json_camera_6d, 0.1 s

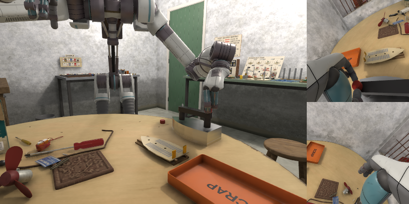R -310 -245 523, 0 98 21, 25 20 -95, 119, tips 21 -14 152, 30 130 154, 6 130 155. L 212 38 673, -1 97 23, 37 -21 90, 9, tips 23 -37 133, 27 -79 135, 9 -54 82. Base. Camera 291, 0 -98 -21
{"right": {"position": [-0.310, -0.245, 0.523], "rotation": [0.967, -0.051, 0.248, 0.253, 0.202, -0.946], "gripper": 0.119, "thumb": [0.021, -0.014, 0.152], "index": [0.030, 0.130, 0.154], "middle": [0.006, 0.130, 0.155]}, "left": {"position": [0.212, 0.038, 0.673], "rotation": [-0.928, -0.093, 0.362, 0.374, -0.205, 0.905], "gripper": 0.009, "thumb": [0.023, -0.037, 0.133], "index": [0.027, -0.079, 0.135], "middle": [0.009, -0.054, 0.082]}, "base": [0.000, 0.000, 0.000]}

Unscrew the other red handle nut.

{"right": {"position": [-0.310, -0.246, 0.523], "rotation": [0.967, -0.050, 0.248, 0.253, 0.200, -0.946], "gripper": 0.119, "thumb": [0.021, -0.014, 0.152], "index": [0.030, 0.130, 0.154], "middle": [0.006, 0.130, 0.155]}, "left": {"position": [0.212, 0.037, 0.675], "rotation": [-0.999, 0.012, -0.043, -0.045, -0.215, 0.976], "gripper": 0.000, "thumb": [0.025, -0.043, 0.131], "index": [0.027, -0.073, 0.133], "middle": [0.009, -0.055, 0.080]}, "base": [0.000, 0.000, 0.000]}
